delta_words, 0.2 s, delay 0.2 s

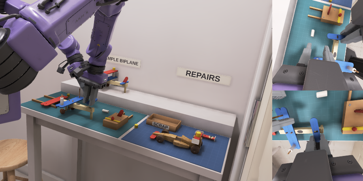R -151 327 886, -14 99 8, 92 16 -35, 17. L -168 312 988, 51 82 -24, -42 -1 -91, 35. Base. Camera 409, 3 29 96, 99 -10 0

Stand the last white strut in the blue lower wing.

R left 5 down 6 near 9 cw 5 tipleft 1 close 15 L right 49 down 50 away 3 tipright 1 B500500500
